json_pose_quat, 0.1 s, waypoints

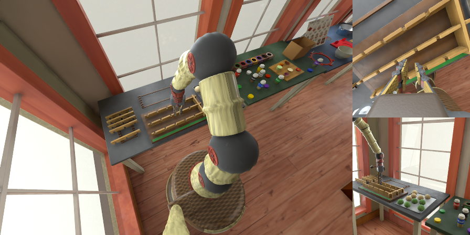R 505 -51 914, 0 -1 -100, -42 -91 1, 23. Base. Camera 38 164 1726, 46 -20 -87, -39 -92 0
{"arm": {"position": [0.505, -0.051, 0.914], "rotation": [0.005, 0.977, -0.214, 0.001], "gripper": 0.023}, "base": [0.000, 0.000, 0.000]}

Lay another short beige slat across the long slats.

{"arm": {"position": [0.506, 0.062, 0.912], "rotation": [0.003, 0.940, -0.341, -0.001]}}
